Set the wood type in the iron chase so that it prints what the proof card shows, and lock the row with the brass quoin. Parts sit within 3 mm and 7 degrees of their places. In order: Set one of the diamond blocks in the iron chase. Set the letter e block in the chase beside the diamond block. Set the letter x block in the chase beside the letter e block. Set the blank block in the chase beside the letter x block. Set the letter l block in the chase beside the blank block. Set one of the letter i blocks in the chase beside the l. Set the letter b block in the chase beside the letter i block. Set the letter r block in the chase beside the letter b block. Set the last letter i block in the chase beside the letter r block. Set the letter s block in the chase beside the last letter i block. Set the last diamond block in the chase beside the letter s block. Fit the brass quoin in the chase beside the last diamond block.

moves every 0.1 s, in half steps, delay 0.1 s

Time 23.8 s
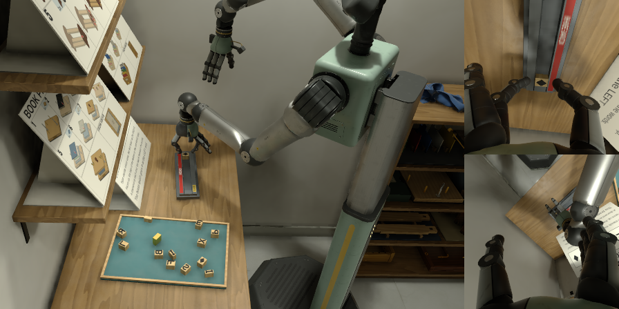C538 R505697631501600500446500416126t500425645i523574647m500574647r477574647e576608653 L475783615500600500402500480036t500528645i523404634m500474647r477403633e540732551

L525498392498462499500
L526498395499462497500t500501500m500499500
L526498395499462497500i500498498
L527500393498462499500
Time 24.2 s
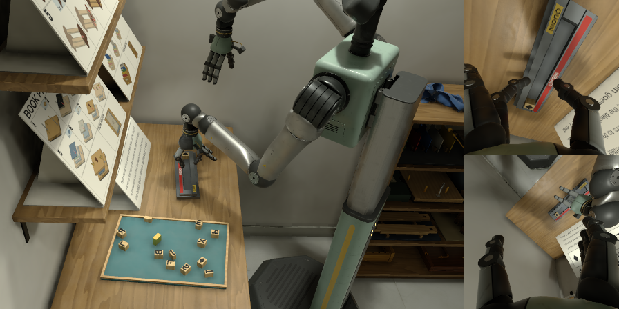C538 R505697630501600500446500416126t500425645i523574647m500574647r477574647e576608653 L480782592500600501411500454037t500528645i523399631m500473647r477398630e547741534

L527500393498462499500i500497497
L527498393498464499500
L527500393498464499500e536506432
L526502395498462499500i500497497e537504435
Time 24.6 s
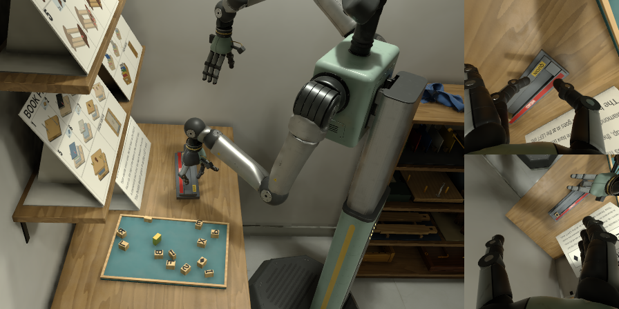C538 R505697630501600500446500416126t500425645i523574647m500574647r477574647e576608653 L485782569500600501428500431038t500529645i523399631m500473647r477398630e556745518

L526502396500462500500e540502442
L526502395500464500500e545498448
L526502395498464499500e546496455
L525502398498464499500e544494463
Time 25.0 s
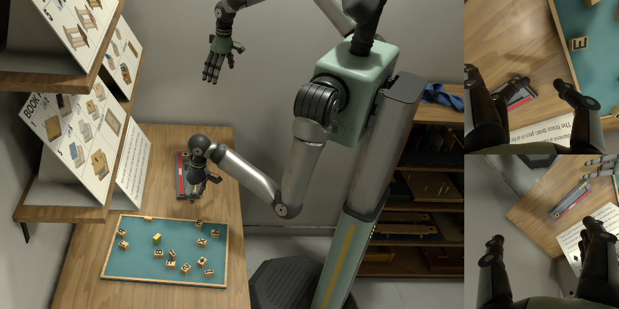C538 R505697630501600500447500416126t500425645i523574647m500574647r477574647e576608653 L490783545500600501450501414038t500529645i523400631m500473647r477398630e566745504

L522502417498470499500
L517502436498478499500
L511500466498488499500
L504498489
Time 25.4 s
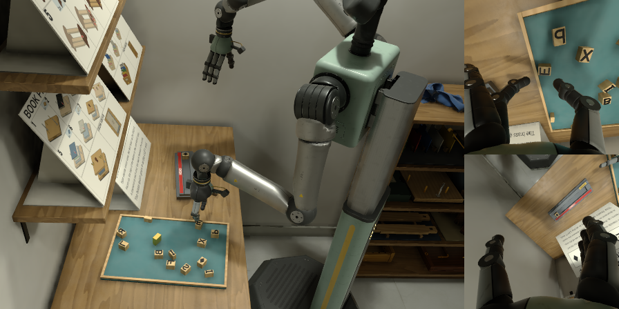C538 R505697630501600500446500416126t500425645i523574647m500574647r477574647e576608653 L494783527500600501470501404038t500529645i523400631m500473647r477398630e575744498

hold
hold
hold
hold
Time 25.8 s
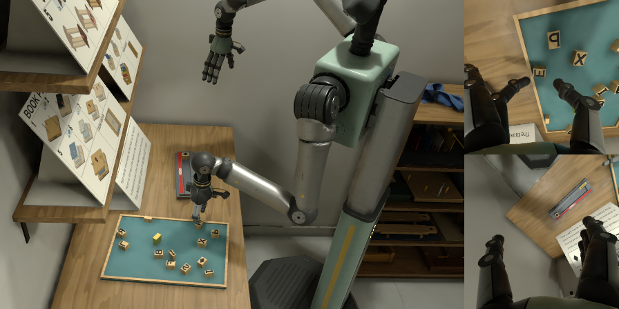C538 R505697630501600500446500416126t500425645i523574647m500574647r477574647e576608653 L494783525500600500472500404038t500529645i523400631m500473647r477398630e576744497

hold
L504498501
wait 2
L502514505500498500500
L501528509
L501534509500498500500
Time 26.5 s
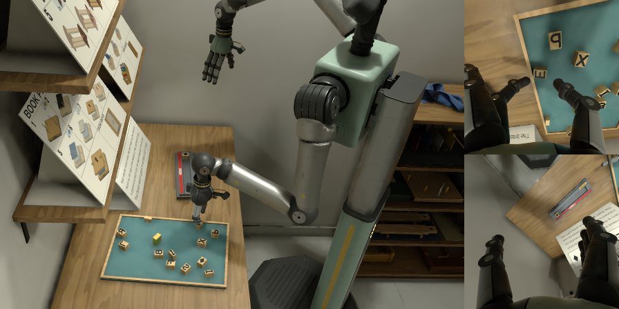C538 R505697630501600500446500416126t500425645i523574647m500574647r477574647e576608653 L495786526501600500473500404038t500529645i523400631m500473647r477398630e576744498

L500530504t500499500i500498498m500502500
L502526501t500495500m500505500
L502522501
L502514501m500505500
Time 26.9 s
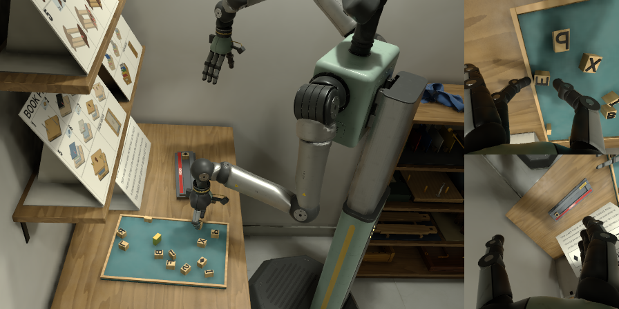C538 R505697630501600500446500416126t500425645i523574647m500574647r477574647e576608653 L494792527501600500473500404034t500527645i523400632m500475647r477398630e578745502

L502506501t500495500m500505500
L503502499t500499500m500501500
Lt500496499i500498498m500506498
Lt500492498i500501500m500512496r500503503
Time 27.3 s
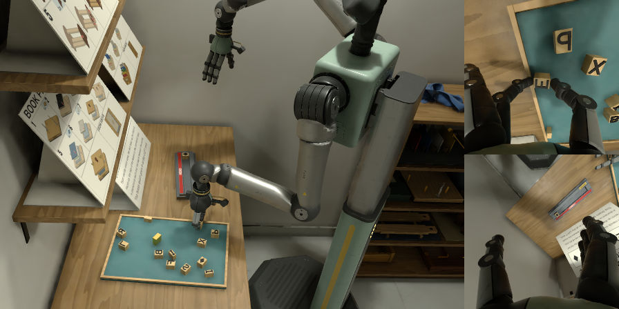C538 R505697630501600500446500416126t500425645i523574647m500574647r477574647e576608653 L494794527501600500473500404027t500523645i523401632m500479647r477398630e579745503

L502498501t500488496i500504503m500518493r500507506
L502494501i500506504m500516494r500508507
L502476501t500488496i500505503m500516494r500507506
L501456503i500503502r500507505
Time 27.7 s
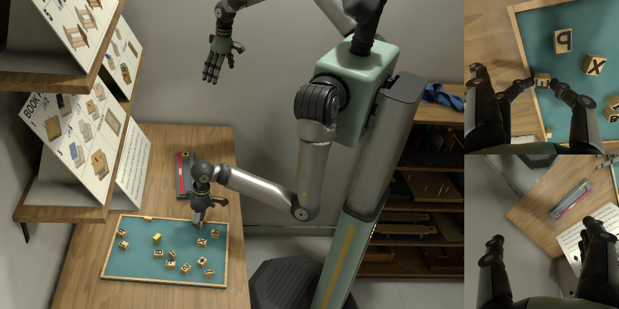C538 R505697630501600500446500416126t500425645i523574647m500574647r477574647e576608653 L494793527501600500473500404023t500522644i523409639m500481646r477404635e578745503

L498446516499506502500
L496448535500514500500i500498499r500504503
L489468560500522500500e454502502
L483488581500530500500e451504522
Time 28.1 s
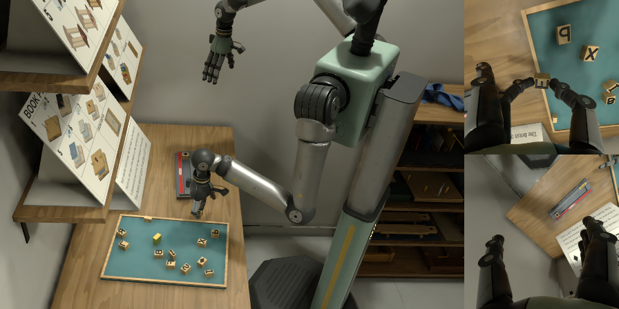C538 R505697630501600500446500416126t500425645i523574647m500574647r477574647e576608653 L493783532500600500467500406023t500522644i523413641m500481646r477413641e574744499

L481496591500536500500e452504538
L480496593502536501500e455504545
L481498591502536501500
L481498591502536501500
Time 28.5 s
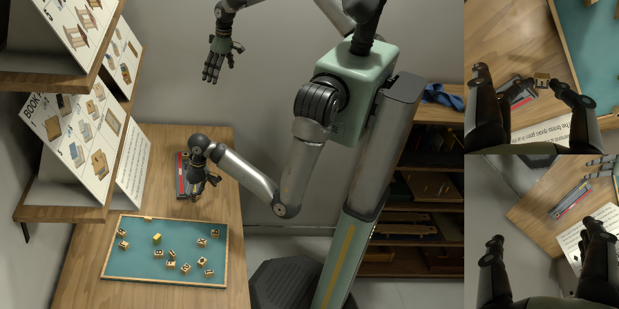C538 R505697630501600500446501416126t500425645i523574647m500574647r477574647e576608653 L489783551500600500443500418023t500522644i523411640m500481646r477411640e564745505

L481498591502534501500
L481498591502534501500
L481496591502536501500
L481498591500536500500
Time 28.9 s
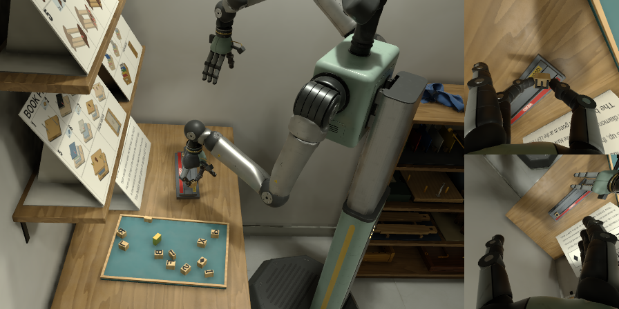C538 R505697630501600500446500416126t500425645i523574647m500574647r477574647e576608653 L484783571500600500424500435023t500522644i523411640m500481646r477411640e556745518

L482498589500534500500
L482500589502534501500
L481500591502536501500
L481500591501536503500
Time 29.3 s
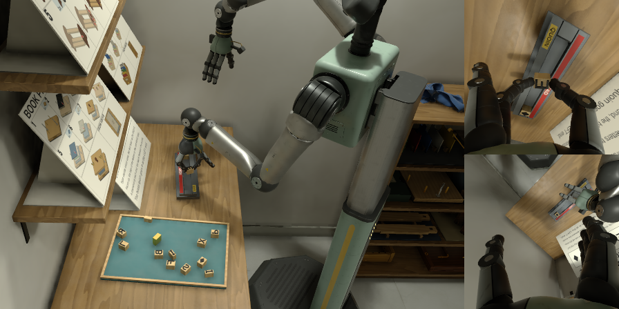C538 R505697630501600500446500416126t500425645i523574647m500574647r477574647e576608653 L480783591501600500409501458023t500522644i523411640m500481646r477411640e548741532

L481500591501536503500
L483502587502534501500
L487502570502526501500
L491500548502518501500
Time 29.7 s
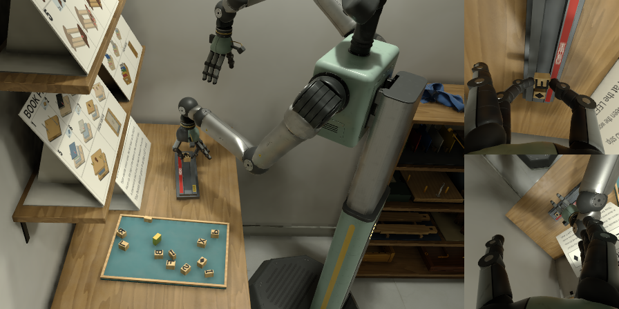C538 R505697630501600500446500416126t500425645i523574647m500574647r477574647e576608653 L476784610500600500402500482023t500522644i523411640m500481646r477411640e541735546

L496498522502510501500
hold
hold
hold
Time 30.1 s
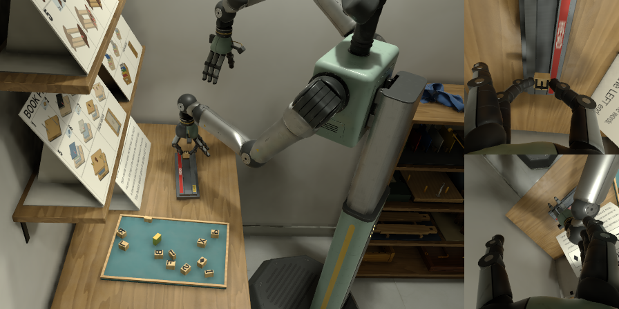C538 R505697630501600500446500416126t500425645i523574647m500574647r477574647e576608653 L475784615500600500401500489023t500522644i523411640m500481646r477411640e539732551

hold
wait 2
L501500498
hold
L501498498
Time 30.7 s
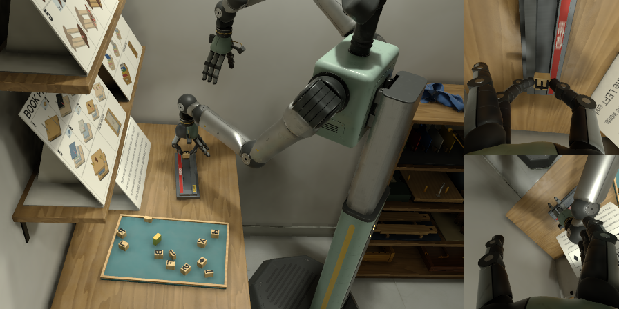C538 R505697630501600500446500416126t500425645i523574647m500574647r477574647e576608653 L475784615500600500401500489023t500522644i523411640m500481646r477411640e539732551

hold
hold
L502510501
L503520503
L503522503
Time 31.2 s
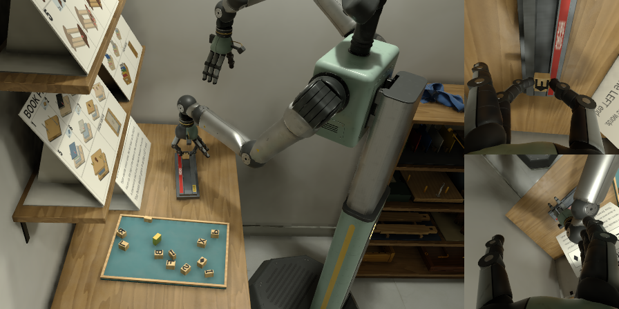C538 R505697630501600500446500416126t500425645i523574647m500574647r477574647e576608653 L475786615500600500401500489023t500522644i523411640m500481646r477411640e539732551

L501518503
L500516500
L503512499
L501506503
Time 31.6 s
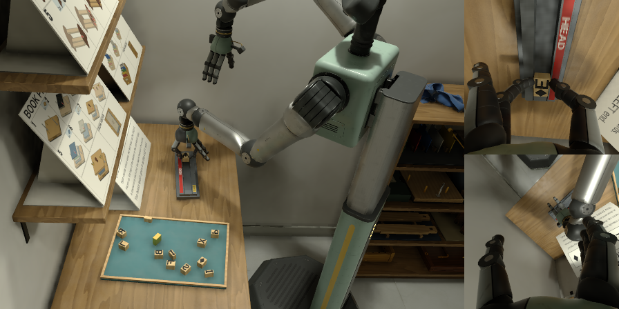C538 R505697630501600500446500416126t500425645i523574647m500574647r477574647e576608653 L475790615500600500401500489023t500522644i523411640m500481646r477411640e539732552

L502500507t500492497m500512496
Lt500497499m500504499
L501498503t500501500m500499500
L501498503
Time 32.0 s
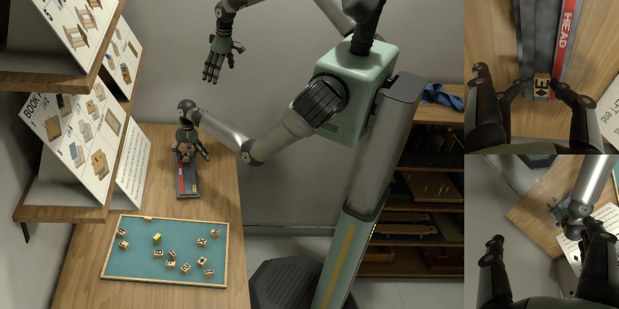C538 R505697630501600500446500416126t500425645i523574647m500574647r477574647e576608653 L475791617500600500401500489024t500522644i523411640m500480646r477411640e539731552

Lt500501500
Lt500501500m500500499
Lt500503500m500498500
Lt500504500m500496500
